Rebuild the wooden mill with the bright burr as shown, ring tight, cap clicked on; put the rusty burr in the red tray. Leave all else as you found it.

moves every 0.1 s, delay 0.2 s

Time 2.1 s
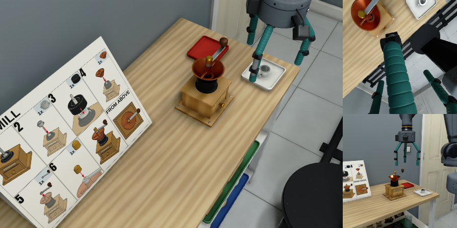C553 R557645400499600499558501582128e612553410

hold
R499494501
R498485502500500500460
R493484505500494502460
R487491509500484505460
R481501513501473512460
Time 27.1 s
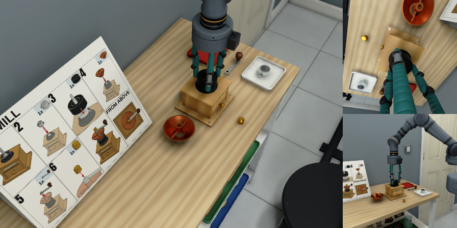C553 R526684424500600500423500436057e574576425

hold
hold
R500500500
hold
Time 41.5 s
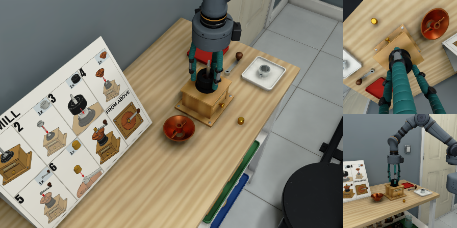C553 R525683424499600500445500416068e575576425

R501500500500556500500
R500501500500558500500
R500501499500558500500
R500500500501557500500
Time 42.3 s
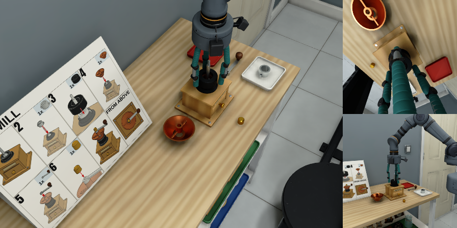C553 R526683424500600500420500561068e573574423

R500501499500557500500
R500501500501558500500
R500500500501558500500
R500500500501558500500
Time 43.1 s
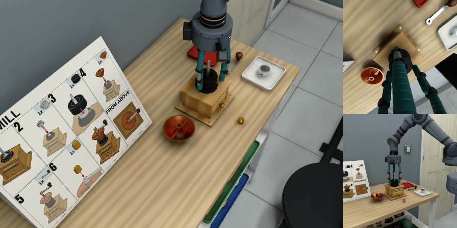C553 R526683424500600499573500568068e572573421

R500500499501558500500
R500500500501557500500
R500501500501557500500
R500501500501553500481
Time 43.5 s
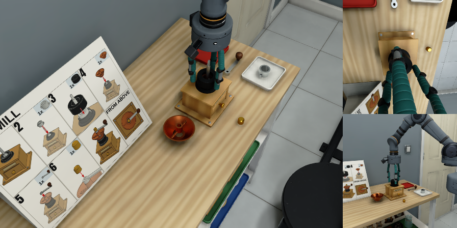C553 R526683424500600500599500488068e571573419

R500500500501534500500
hold
hold
hold
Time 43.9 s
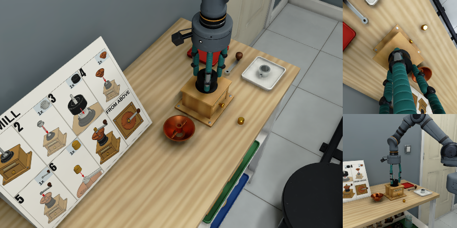C553 R525683424500600500580500440058e571573418

hold
R501500500500496500500
R501500500500476500500
R501500500500454500500
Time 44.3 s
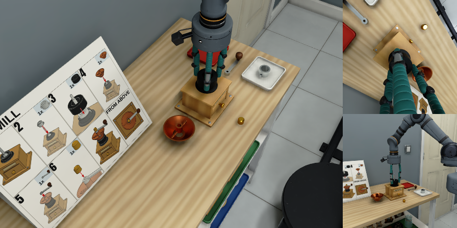C553 R525683424500600500582500442057e571573418

R501500500499443500500
R500499500499442500500
R500499500499441500500
R500499500499442500500
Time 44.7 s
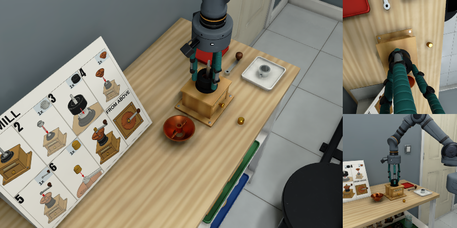C553 R526683424500600501599500516057e572573419

R500499500499441499500
R500499500499441499500
R500499500499441499500
R500499500499441499500
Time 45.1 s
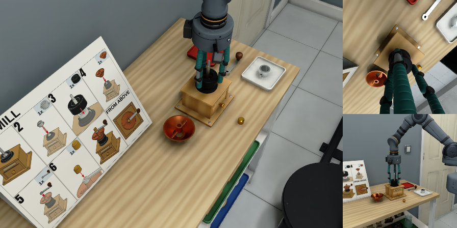C553 R526683424499600501551500586057e572573421

R500498500499442499500
R500498500499442498500
R500498500500442498500
R500498500500441499500
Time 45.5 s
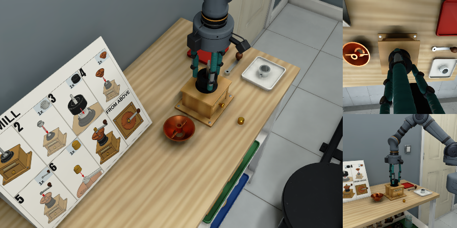C553 R526683424499600500466500594057e573574422

R500498500500441499500
R500498500500442499500
R500498500500441499500
R500498500500441499500
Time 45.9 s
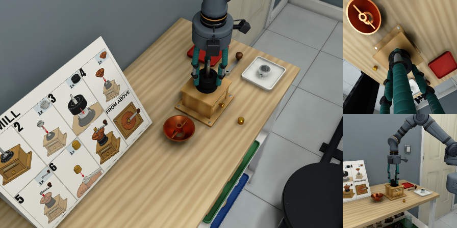C553 R526683424499600500406500534057e574575424

R500497500500442499500
R501498500500441499500
R501500500499441500500
R500500500499446500500
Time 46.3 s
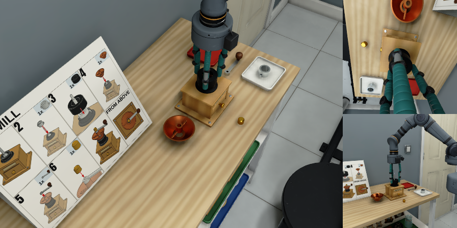C553 R526682424500600500414500448057e574575424

R500500500500467500500
R500500500500488500500
hold
hold
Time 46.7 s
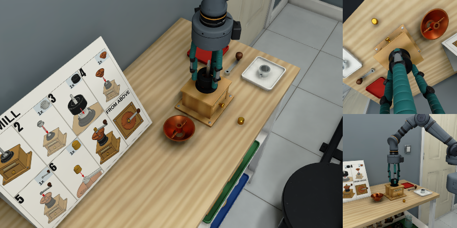C553 R526682424500600500452500413057e575576425

R501492501
R500482500500501500500
R500469500500506500500
R500460500500511500500
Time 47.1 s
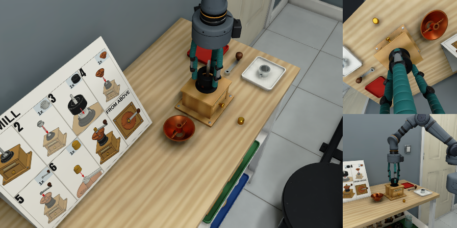C553 R526678424500600500451500413057e576574425

R500455500500515500500
R501458498501518499500
R502471492501517499500
R504488484500514499500
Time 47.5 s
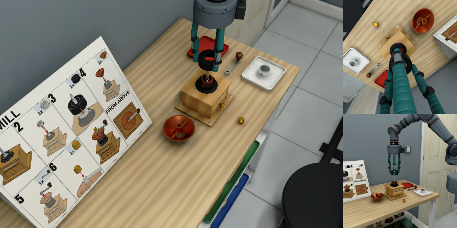C553 R526660424499600500434499425057e582568424

R508504472500518500500
R512514461500524500500
R514523453501529500500
R515530451500533500500
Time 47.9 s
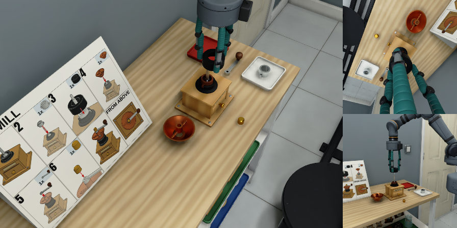C553 R529660413500600500416500446057e584566418

R514538455500535500500
R512543461500534500500
R510549468499533500500
R508553475499531501500
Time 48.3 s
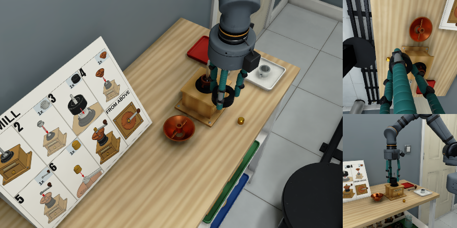C553 R535676393500600501400500494057e580568406

R506553484499526501500
R503548490500520501500
R501537496500513501500
R500524499499506501500
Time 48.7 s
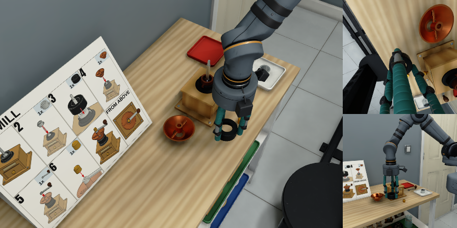C553 R537699385500600501405500532057e571579397

R500514500499502500500
R501510501
R500508500
R500506500
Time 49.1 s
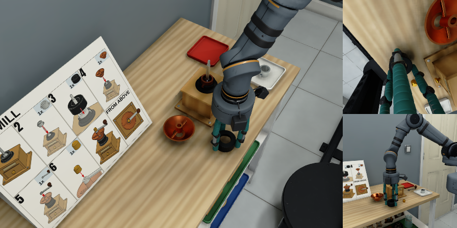C553 R537707385500600500407500537057e567584396

hold
hold
R499501500500500500514
hold
